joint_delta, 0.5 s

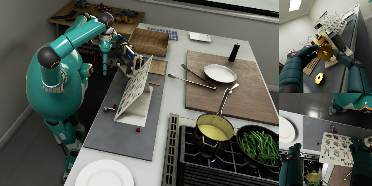R joints 3 143 41 93 -31 107 127, 278 -265 405, 0 0 -100, 0 100 0, 126, tips 0 -75 146, 12 74 147, -12 74 147. L joints 52 99 -86 72 26 90 104, 394 463 138, 38 -92 -4, -72 -27 -65, 36, tips 0 27 145, 12 -25 146, -12 -27 147. Torso joints 486. Base. Camera 303 -1328 1078, 12 77 -62, 99 -8 10

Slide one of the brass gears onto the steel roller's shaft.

L458419486398524557528485t500486496i500509497m500513496
